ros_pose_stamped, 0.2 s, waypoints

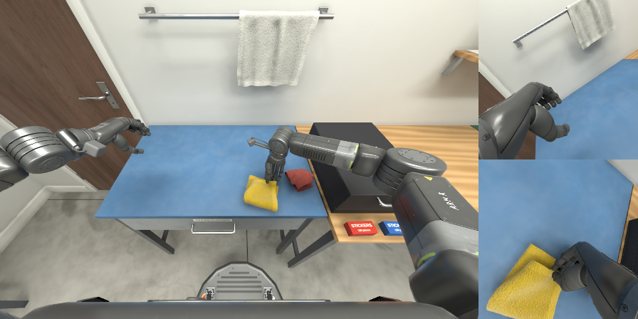R 460 -122 198, -52 13 -85, 82 -21 -53, 0, tips 15 42 122, 22 55 126, 4 54 124, -12 49 122, -28 51 109. L 459 312 423, 38 -24 -89, -89 15 -42, 46, tips 15 -16 125, 21 -77 126, 4 -78 126, -12 -78 122, -28 -80 110. Base. Head 0 48. Camera 76 2 773, 66 0 -75, 0 -100 0
right_pose: {position: {x: 0.4602, y: -0.1217, z: 0.1981}, orientation: {x: -0.761, y: -0.587, z: 0.170, w: 0.219}}
right_gripper: {position: 0.0000}
right_thumb: {thumb_x: 0.0152, thumb_y: 0.0425, thumb_z: 0.1224}
right_index: {index_x: 0.0215, index_y: 0.0554, index_z: 0.1258}
right_middle: {middle_x: 0.0039, middle_y: 0.0539, middle_z: 0.1240}
right_ring: {ring_x: -0.0123, ring_y: 0.0495, ring_z: 0.1216}
right_little: {little_x: -0.0275, little_y: 0.0512, little_z: 0.1088}
left_pose: {position: {x: 0.4588, y: 0.3122, z: 0.4234}, orientation: {x: -0.615, y: 0.754, z: -0.220, w: 0.073}}
left_gripper: {position: 0.0462}
left_thumb: {thumb_x: 0.0150, thumb_y: -0.0164, thumb_z: 0.1246}
left_index: {index_x: 0.0208, index_y: -0.0774, index_z: 0.1256}
left_middle: {middle_x: 0.0037, middle_y: -0.0777, middle_z: 0.1257}
left_ring: {ring_x: -0.0124, ring_y: -0.0780, ring_z: 0.1219}
left_little: {little_x: -0.0276, little_y: -0.0803, little_z: 0.1096}
base: {forward: 0.0000, left: 0.0000, turn_left: 0.000}
head: {pan: -0.002, tilt: 0.838}

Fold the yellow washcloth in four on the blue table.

right_pose: {position: {x: 0.4615, y: -0.1220, z: 0.1973}, orientation: {x: -0.761, y: -0.588, z: 0.168, w: 0.218}}
right_thumb: {thumb_x: 0.0163, thumb_y: 0.0538, thumb_z: 0.1178}
right_index: {index_x: 0.0204, index_y: 0.0449, index_z: 0.1217}
right_middle: {middle_x: 0.0042, middle_y: 0.0523, middle_z: 0.1229}
right_little: {little_x: -0.0276, little_y: 0.0511, little_z: 0.1088}
left_pose: {position: {x: 0.4589, y: 0.3121, z: 0.4234}, orientation: {x: -0.615, y: 0.754, z: -0.220, w: 0.073}}
left_gripper: {position: 0.0463}
left_thumb: {thumb_x: 0.0151, thumb_y: -0.0161, thumb_z: 0.1246}
left_index: {index_x: 0.0208, index_y: -0.0775, index_z: 0.1256}
left_middle: {middle_x: 0.0038, middle_y: -0.0778, middle_z: 0.1257}
left_ring: {ring_x: -0.0123, ring_y: -0.0782, ring_z: 0.1219}
left_little: {little_x: -0.0277, little_y: -0.0804, little_z: 0.1095}
base: {forward: 0.0000, left: -0.0001, turn_left: 0.000}
